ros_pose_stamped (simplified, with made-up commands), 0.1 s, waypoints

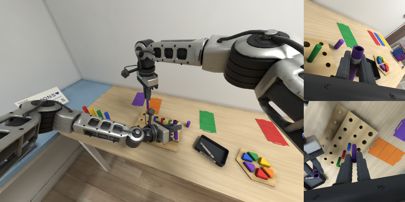R 507 59 214, 0 0 -100, 83 55 0, 10. L 419 -87 119, 49 -83 -27, -69 -56 45, 17. Base. Head 5 40. Camera 125 7 515, 76 6 -65, 8 -100 0
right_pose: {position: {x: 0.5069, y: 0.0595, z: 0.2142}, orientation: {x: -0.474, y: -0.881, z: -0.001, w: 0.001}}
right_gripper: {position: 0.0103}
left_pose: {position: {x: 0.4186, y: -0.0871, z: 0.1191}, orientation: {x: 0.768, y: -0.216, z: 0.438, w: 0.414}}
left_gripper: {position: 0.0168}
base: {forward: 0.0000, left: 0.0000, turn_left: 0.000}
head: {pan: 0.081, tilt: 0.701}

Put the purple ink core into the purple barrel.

right_pose: {position: {x: 0.4764, y: 0.0406, z: 0.2495}, orientation: {x: -0.474, y: -0.880, z: -0.001, w: -0.002}}
right_gripper: {position: 0.0000}
left_pose: {position: {x: 0.4540, y: -0.0056, z: 0.1260}, orientation: {x: 0.719, y: -0.284, z: 0.556, w: 0.306}}
left_gripper: {position: 0.0000}
base: {forward: 0.0000, left: 0.0001, turn_left: 0.001}
head: {pan: 0.082, tilt: 0.694}
